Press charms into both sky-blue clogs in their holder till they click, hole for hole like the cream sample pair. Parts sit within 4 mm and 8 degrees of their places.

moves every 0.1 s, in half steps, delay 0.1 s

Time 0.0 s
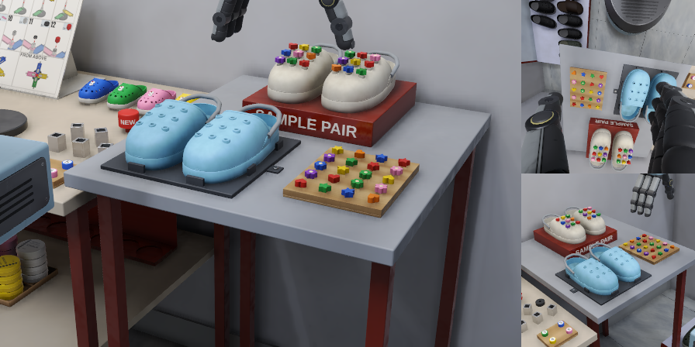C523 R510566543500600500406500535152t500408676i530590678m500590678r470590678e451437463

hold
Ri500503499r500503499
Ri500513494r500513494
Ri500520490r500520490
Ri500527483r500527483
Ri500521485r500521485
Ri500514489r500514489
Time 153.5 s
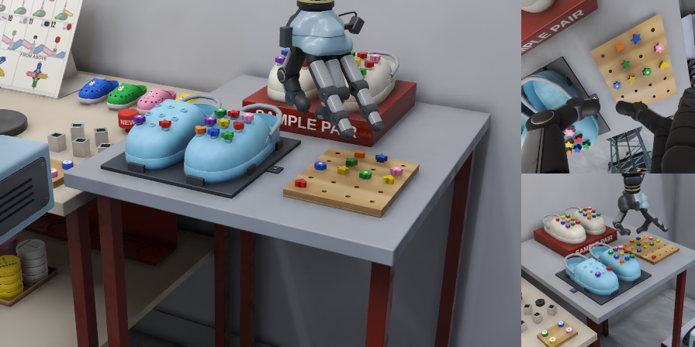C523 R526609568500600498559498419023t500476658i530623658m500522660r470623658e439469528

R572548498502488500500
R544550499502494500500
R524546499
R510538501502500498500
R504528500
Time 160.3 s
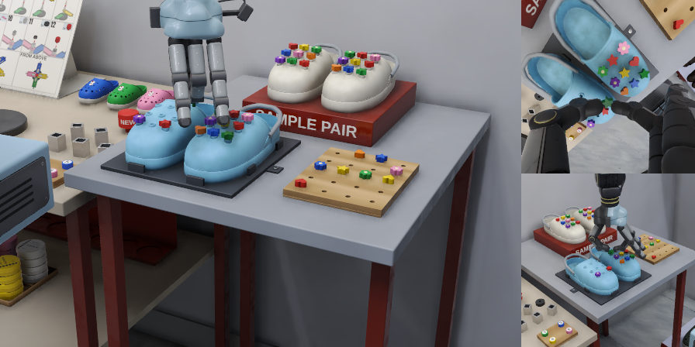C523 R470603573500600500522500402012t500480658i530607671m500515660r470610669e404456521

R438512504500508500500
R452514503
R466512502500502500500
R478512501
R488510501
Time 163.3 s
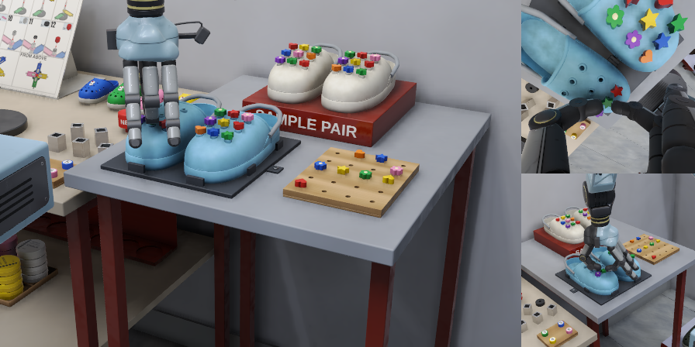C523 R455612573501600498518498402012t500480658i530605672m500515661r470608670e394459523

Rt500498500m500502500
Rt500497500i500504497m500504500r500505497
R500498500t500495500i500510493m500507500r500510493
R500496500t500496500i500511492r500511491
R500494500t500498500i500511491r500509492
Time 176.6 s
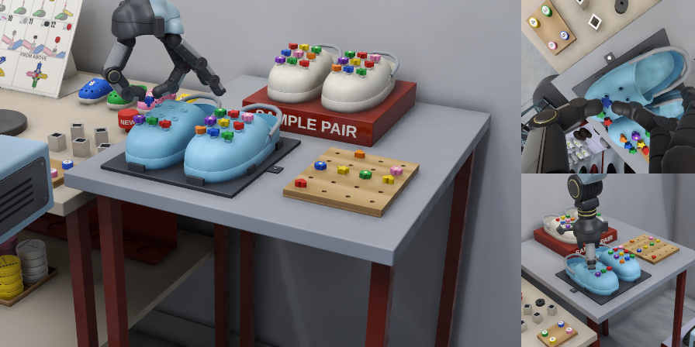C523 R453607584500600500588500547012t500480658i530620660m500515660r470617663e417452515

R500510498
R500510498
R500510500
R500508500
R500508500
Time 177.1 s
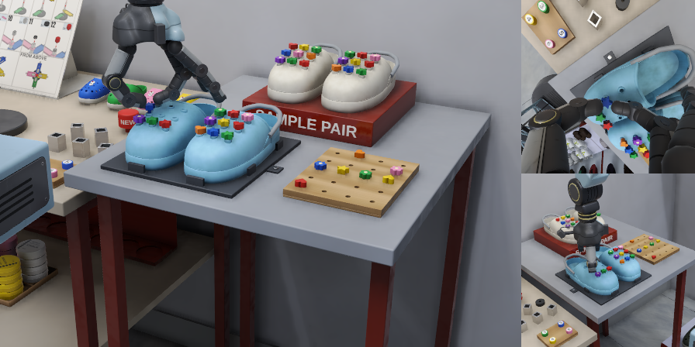C523 R454610584500600499588500547012t500480658i530620660m500515660r470617663e418453517

R500508500
hold
hold
Rt500502499i500499501m500497498r500503497
hold
Rr500503497
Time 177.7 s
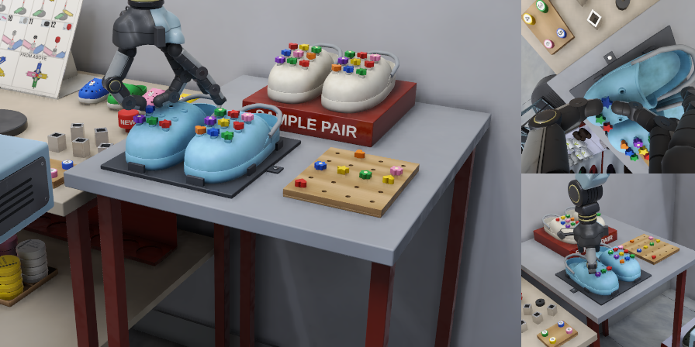C523 R454611584500600500588500547012t500480658i530620660m500515660r470618662e418454518

R500500500t500501500m500498500r500501500
Rt500500501i500501499m500500501r500498502
R500498500t500499500m500501500
hold
Rt500498500m500502500
Rt500495500i500502499m500506500r500503498
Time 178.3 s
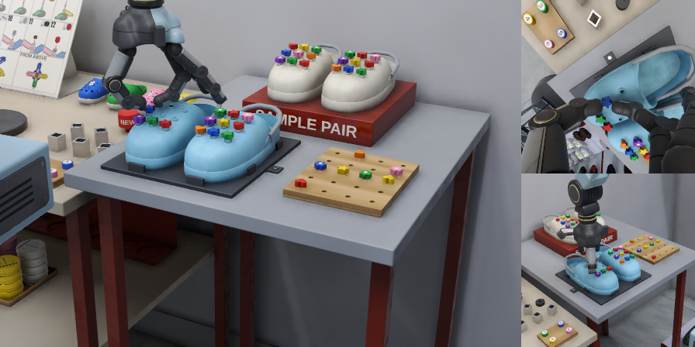C523 R453611584500600499588500547014t500479658i530620660m500516660r470618662e418454518

R500498500t500496500i500503498m500506500r500505497
Rr500505496
R500496500i500502498
R500494500i500502499
R504490502502500498500i500502499r500501499
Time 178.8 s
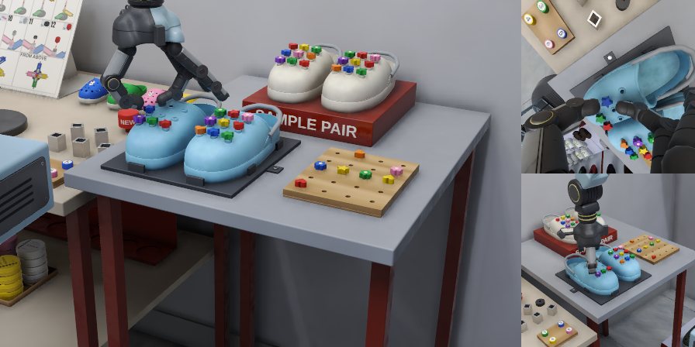C523 R453611584500600499588500547023t500475658i530623658m500522660r470623658e418454517

R508490504502500496500
R514492507502500494500
R517496511504500492500
R519502511504500492500
R514506507
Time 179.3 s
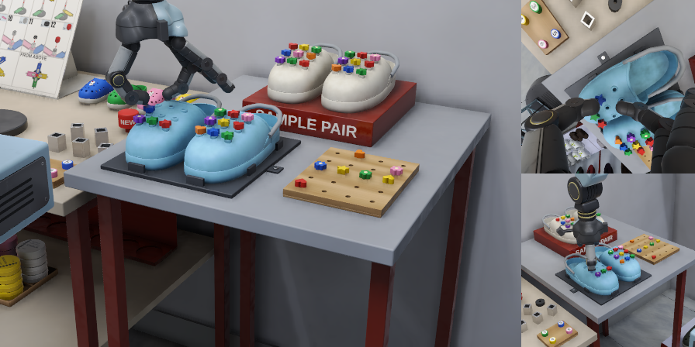C523 R456609586504600502588495547024t500475658i530625657m500522660r470624657e416453517

R508510504502500498500
R502514502
R500516500
R500520498
R502522500
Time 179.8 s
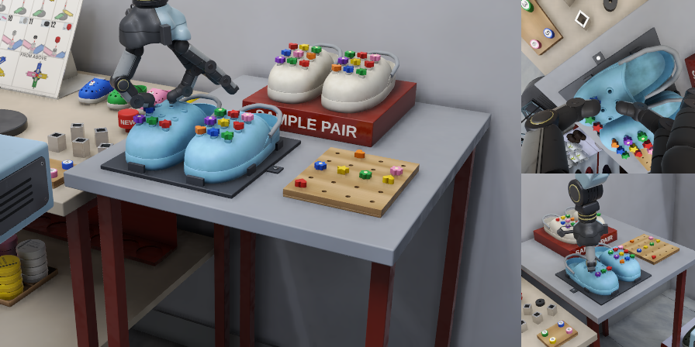C523 R458611587505600503588494547022t500477656i530625657m500522660r470624657e417454518

R502524500500500498500
R502524500t500497505
R502522500t500496506
Rt500496507
Rt500495508
Rt500494509
R504518500
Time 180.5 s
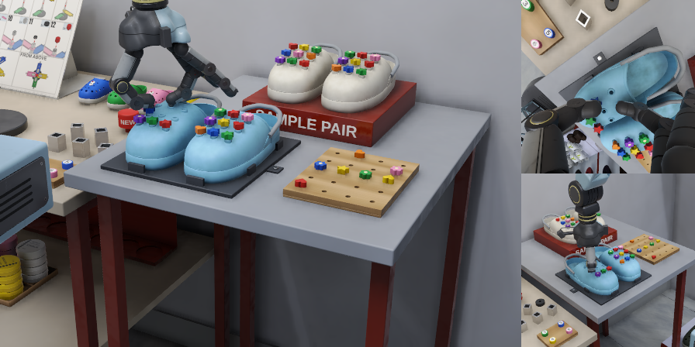C523 R457611587505600503588494547021t500478654i530625657m500522660r470624657e417455519

R504504500t500493510
R506488500t500492509
R514474497t500492508
R527468492
R557468483t500500498
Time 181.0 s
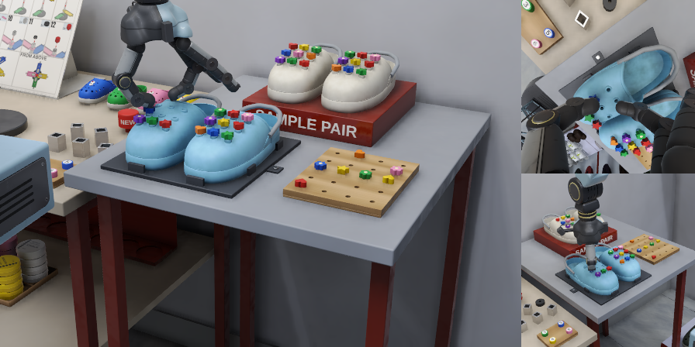C523 R459609587505600503588494547026t500472663i530625657m500522660r470624657e417453517

R588478475498500500500t500504495
R616488469498500502500t500504495
R630496464
R635502460500502502500t500502498
R636506462500502502500t500501499
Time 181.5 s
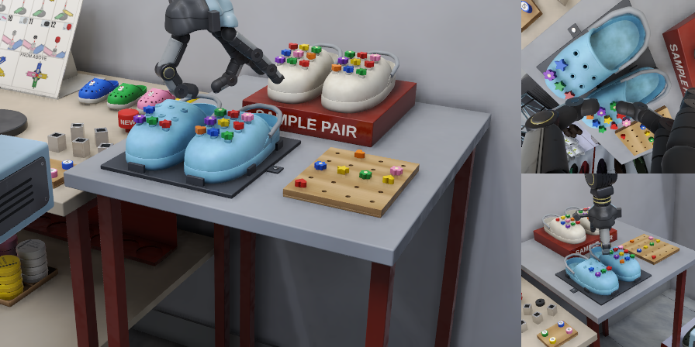C523 R481604580505600502588494548025t500474659i530625657m500522660r470624657e428452513

R636510462498502504500
R636512464
R634514464498502502500
R632516464
R634522462500500502500
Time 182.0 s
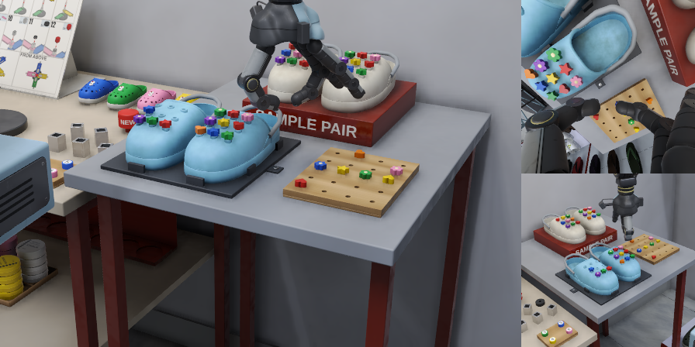C523 R515606571502600501589498546024t500475658i530625657m500522660r470624657e449459513

R632526462500500502500
R624530465
R608532470500502500500
R588534475
R569536480500500500500
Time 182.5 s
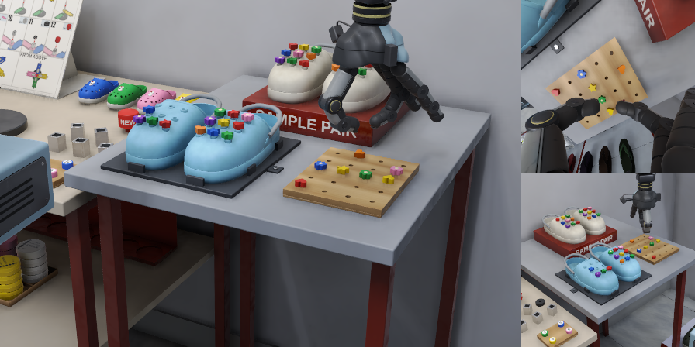C523 R547613562500600500589500546024t500475658i530625657m500522660r470624657e470472512

R547538487
R531538492
R514532497
R506522498
R502516500
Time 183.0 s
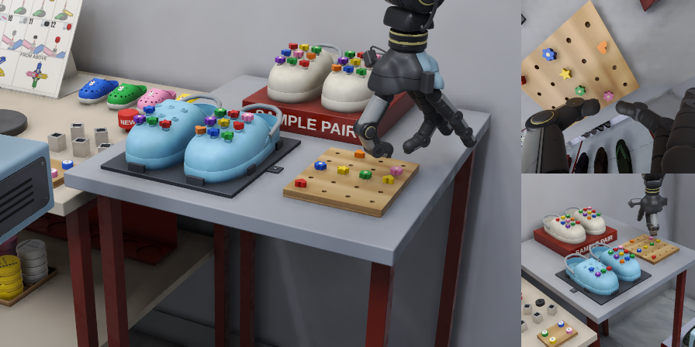C523 R558622559499600500589500546024t500475658i530625657m500522660r470624657e480481513

R500512500
R500506500
hold
hold
hold
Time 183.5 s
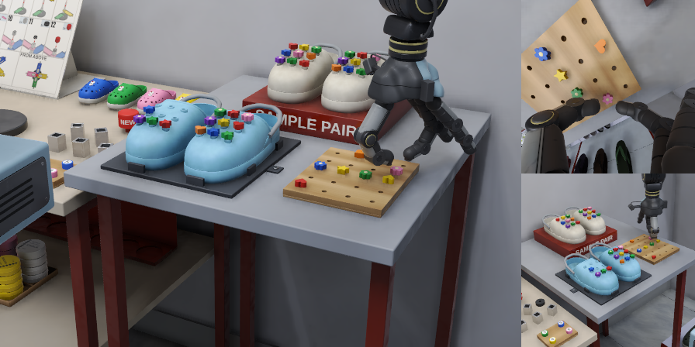C523 R558624559500600500589500546024t500475658i530625657m500522660r470624657e480482513

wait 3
R500504500
R500510500
R500516500
R502516500
R500512500
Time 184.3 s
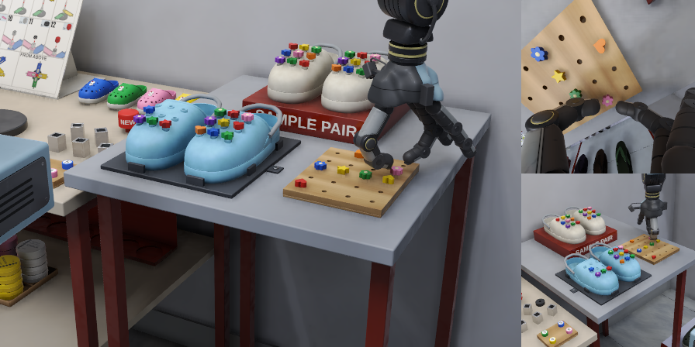C523 R558626559500600500589500546024t500475658i530625657m500522660r470624657e481483514

R500508500
hold
R500504500
hold
hold
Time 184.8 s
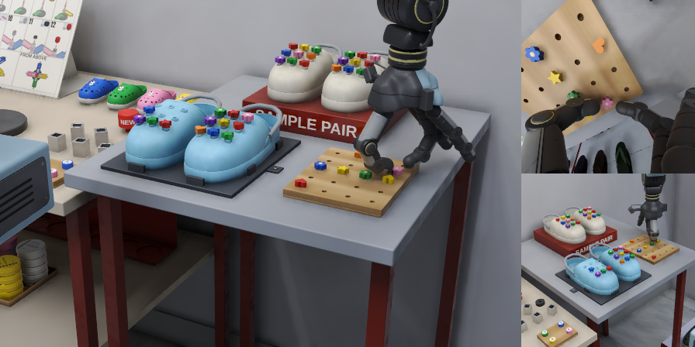C523 R559628559500600500589500546024t500475658i530625657m500522660r470624657e482484514

hold
Rt500501500m500498500
Rt500505500m500495500
hold
Rt500505500m500495500
Rt500504500m500495500
Rt500503500m500495500
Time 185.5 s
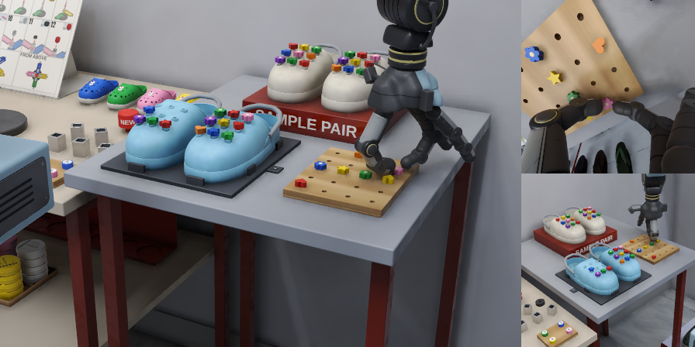C523 R559628559500600500589500546013t500480658i530625657m500517660r470624657e482485514

Rt500499500m500499500
Rt500501498i500498501m500497498r500498502
Ri500495505r500494505
Rt500503498i500493506m500496498r500493506
Ri500492506r500492506
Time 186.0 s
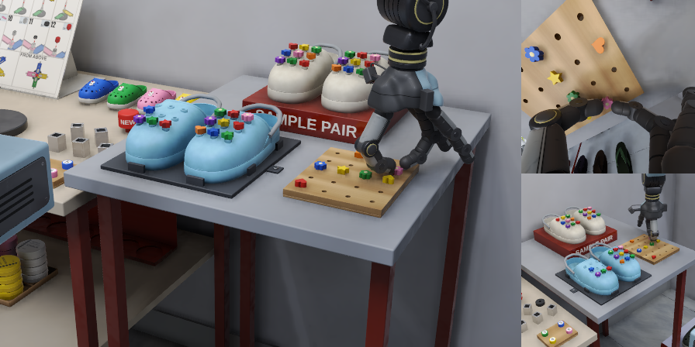C523 R559628559500600500589500546011t500480658i530621660m500515660r470621660e482485514

Ri500492506r500492506
Ri500493505r500492506
Ri500493505r500492505
Ri500503498r500503498
Ri500503498r500503498
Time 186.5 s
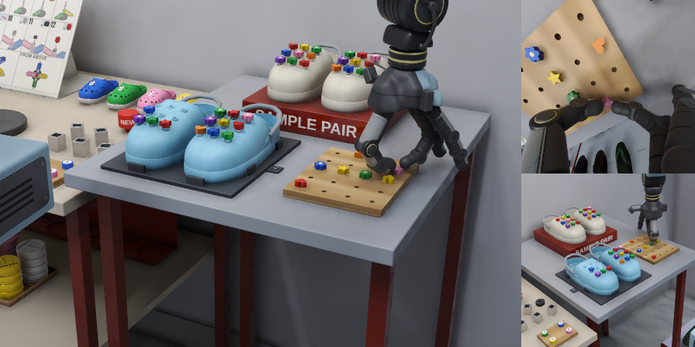C523 R559628559500600500589500546011t500480658i530610668m500515660r470609669e482485514

hold
Ri500503498r500503498
Ri500503498
Ri500503497r500503498
hold
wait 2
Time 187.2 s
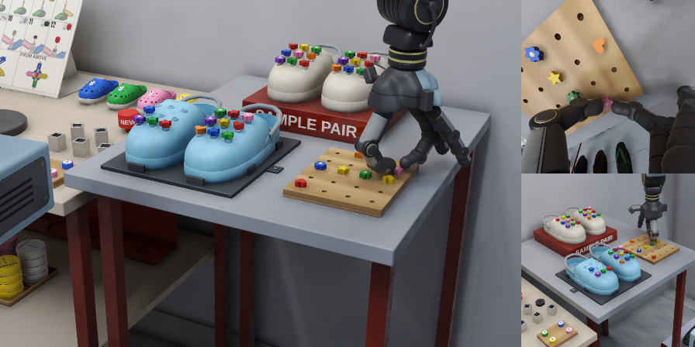C523 R559628559500600500589500546011t500480658i530617663m500515660r470616664e482485514

hold
R500496500
R500492500
R500486500
R498482500
R488472501
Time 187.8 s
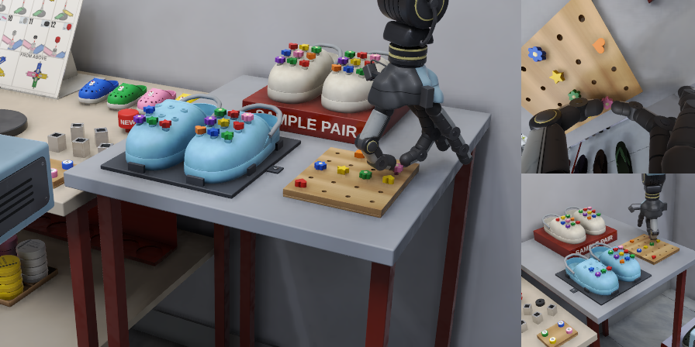C523 R559626559500600500589500546011t500480658i530617663m500515660r470616664e481484514

R476460505
R449452513e452458503
R423454517498498500500e438450506
R394454526e426440504
R382452527500496500500e420436499
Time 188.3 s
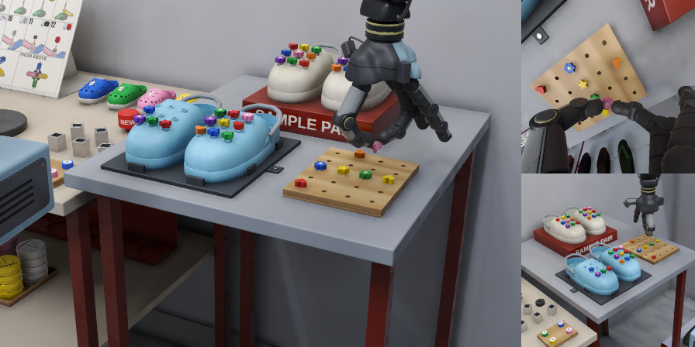C523 R547617562500600500589500547011t500480658i530617663m500515660r470616664e472475514

R372454529500496502500e416438497
R370458528500494502500
R370462530498494502500
R370462528498494502500
R370464530498494500500
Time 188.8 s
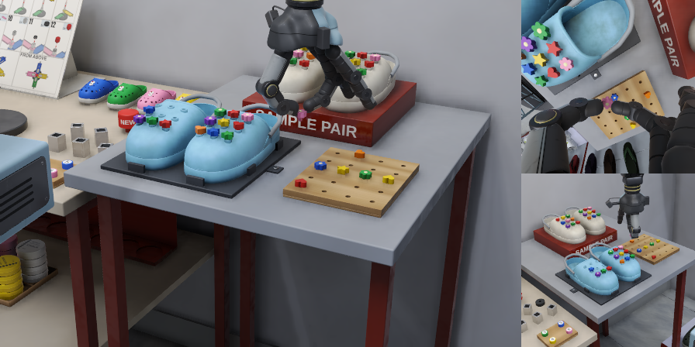C523 R515606569500600500587500550011t500480658i530617663m500515660r470616664e452460512

R368468530500494500500
R368472530500494502500
R368476530
R374482529498496502500
R382490527
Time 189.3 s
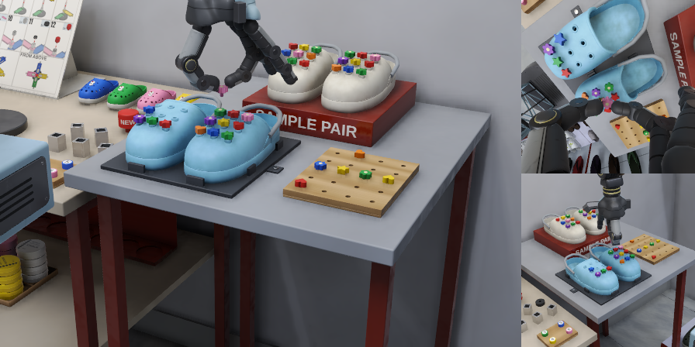C523 R482598576500600500584500554011t500480658i530617663m500515660r470616664e433450509

R401502522500496502500
R419512519
R443522513
R461530510
R480530503
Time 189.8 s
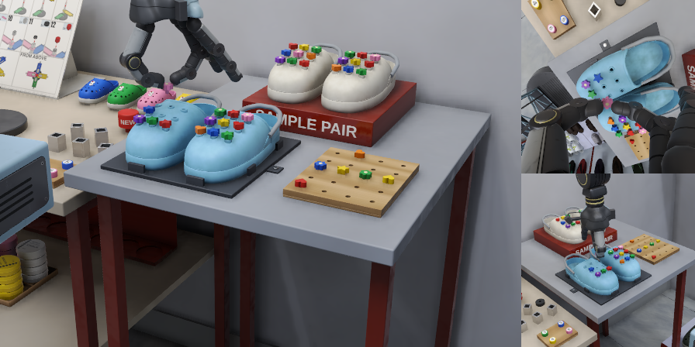C523 R461601581500600500583500555011t500480658i530617663m500515660r470616664e422448510

R492526502
R498518500
R500512500
hold
hold
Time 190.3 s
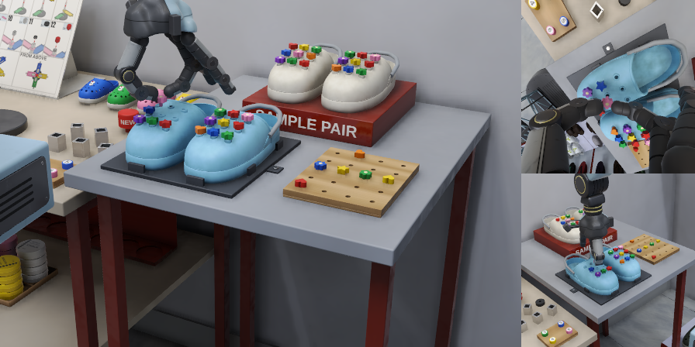C523 R459606581500600500583500555011t500480658i530617663m500515660r470616664e422451513

hold
R500500500
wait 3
R500506500
R500510500500498498500
R500514500
R500512500
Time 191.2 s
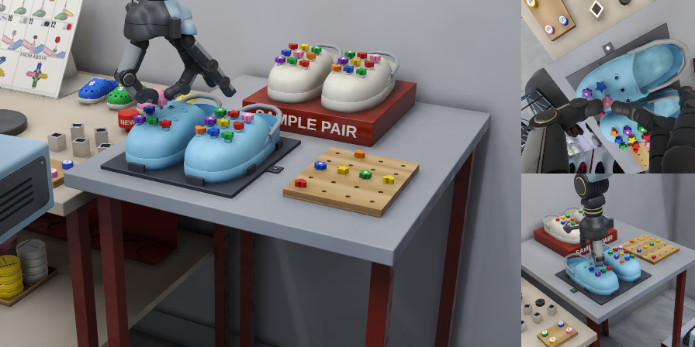C523 R459607581500600500583500556011t500480658i530617663m500515660r470616664e422451514

R502510498
R502510500
R500508500
R498510500
R500508500
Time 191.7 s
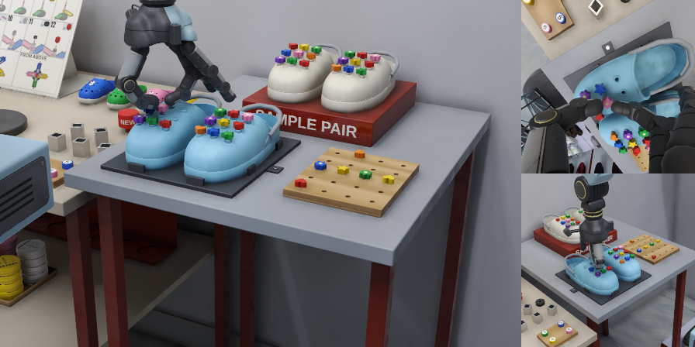C523 R459610581501600500583500556011t500480658i530617663m500515660r470616664e422453515

R500508500
hold
hold
R500500500t500502499i500502498m500497499r500502498
R500498500t500501500i500501499m500499500r500501499
Rt500499500i500500501m500501500r500500501
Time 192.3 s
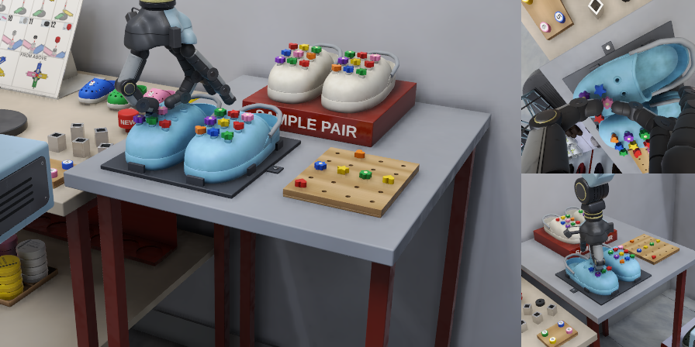C523 R459611581501600500583500556012t500480658i530618662m500515660r470617663e422453516

Ri500499501r500499501
Rt500498500m500502500
Rt500496500i500502498m500505500r500503497
R500498500t500495500i500505496m500506500r500509492
Rt500497500i500506496m500505500
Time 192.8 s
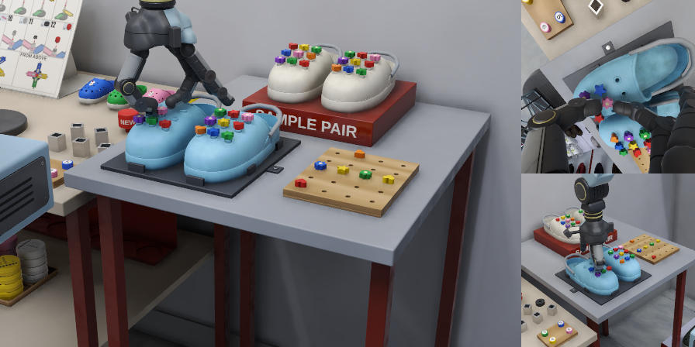C523 R459611581501600500583500556017t500478658i530619662m500518660r470614666e422453516

R500494500i500504497r500508494
R502492500i500502498r500507494
R506490504502500498500i500501499
R512490507502500496500r500503497
R517494511504500494500
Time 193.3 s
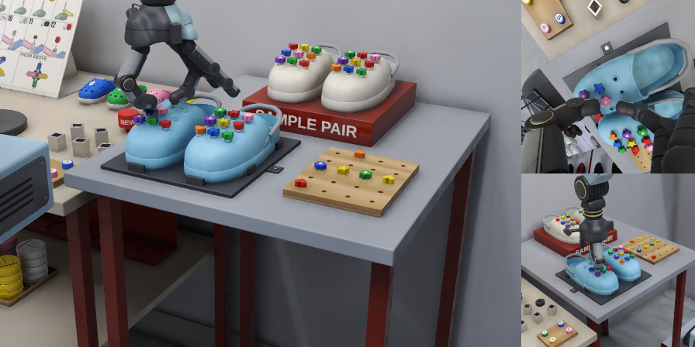C523 R460609582501600501583499556024t500475658i530624658m500522660r470623658e422452515

R519498513504500492500
R515504511504500494500
R508508506502500496500
R506512502
R502516500
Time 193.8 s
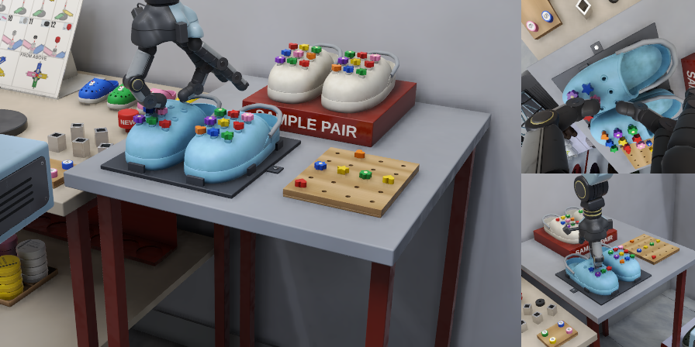C523 R463609584506600503582493556024t500475658i530625657m500522660r470624657e421453516

R500518500
R500522498
R500524500t500497503
R500524500t500496505
R502522500t500495506
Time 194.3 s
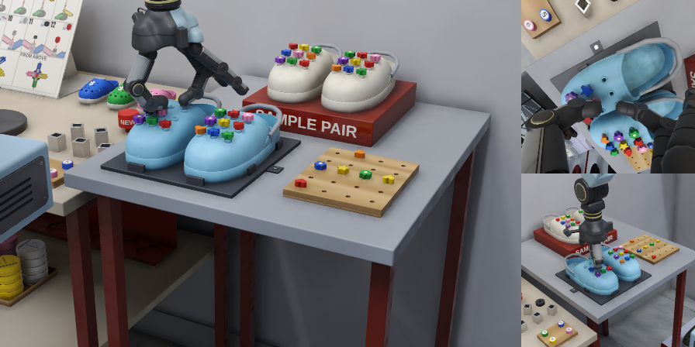C523 R463611584505600503582494556020t500479653i530625657m500522660r470624657e422454517

Rt500494507
Rt500493508
Rt500493509
Rt500492510
R502512500t500491510
R500494500t500491511
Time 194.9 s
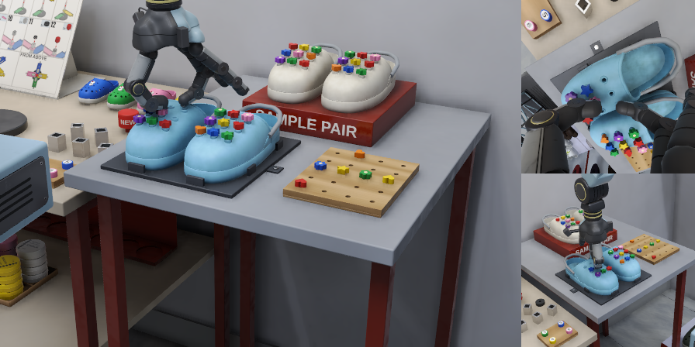C523 R463611584505600503583494556021t500478654i530625657m500522660r470624657e423454517

R506480498t500490510
R512470497
R536466494502502498500t500494503
R568472494500504500500t500503496
R599482490500506502500t500506494
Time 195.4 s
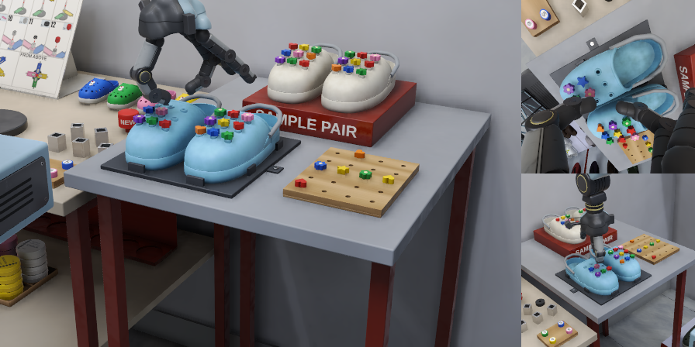C523 R468605584506600504583493555030t500469665i530625657m500522660r470624657e422452514

R619494491498508502500t500506494
R629502488498508502500
R633510488498510502500
R635514488500510502500
R633516486500510504500
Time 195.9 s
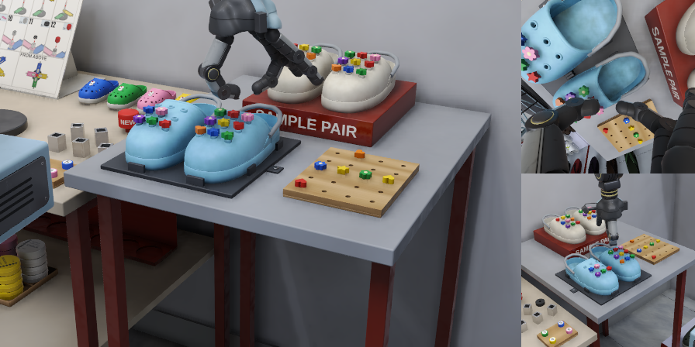C523 R498604581504600501587496549024t500475658i530625657m500522660r470624657e437456515

R631520486500510504500
R631526488498510502500
R621532489498510500500
R607534490500508500500
R589536491500506500500
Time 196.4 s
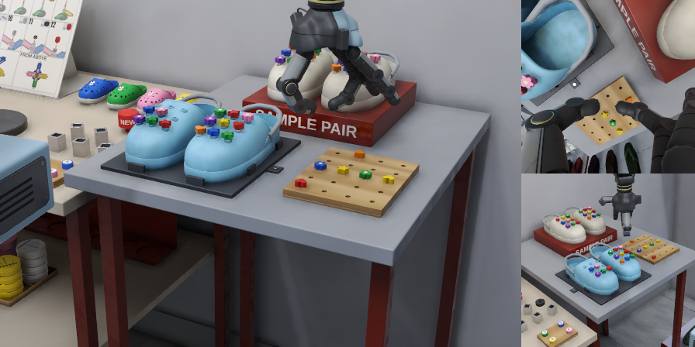C523 R530611578501600499591500542024t500475658i530625657m500522660r470624657e458469519

R571538492500504500500
R546540497
R528538498
R514532499
R506528498
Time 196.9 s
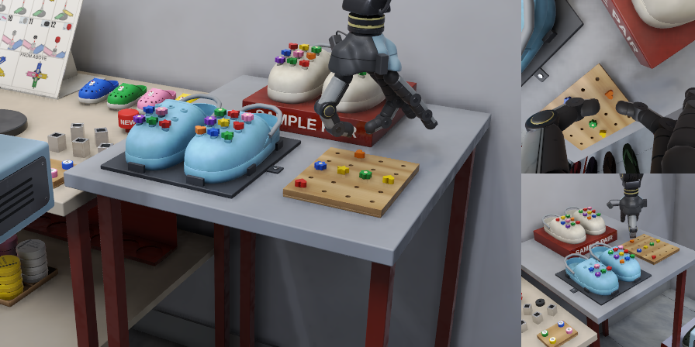C523 R544620577500600499592500540024t500475658i530625657m500522660r470624657e470481522

R502520500
R502512500
hold
R500502500
hold
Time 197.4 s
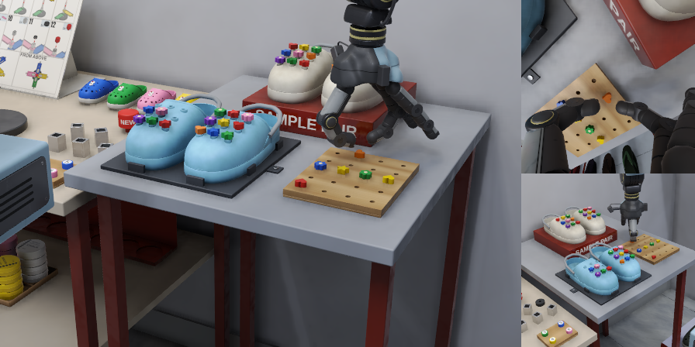C523 R545624577500600500592500540024t500475658i530625657m500522660r470624657e471483523

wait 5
R500506500
R500512498
R500516498
R500514498
R498512500
